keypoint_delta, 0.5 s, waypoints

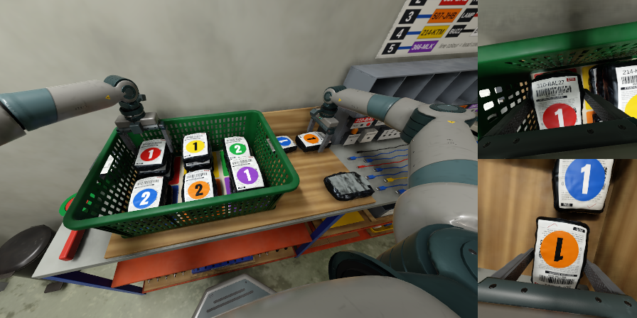R 405 555 659, 0 100 -1, -23 0 97, 116. L -357 462 491, 0 100 0, 98 0 20, 128. Base. Head -18 46. Camera 595, 0 72 69, 100 0 0

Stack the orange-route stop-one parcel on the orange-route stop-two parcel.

R495361497500501510502501490 L485378470494500520505500481 B500500500 E501500
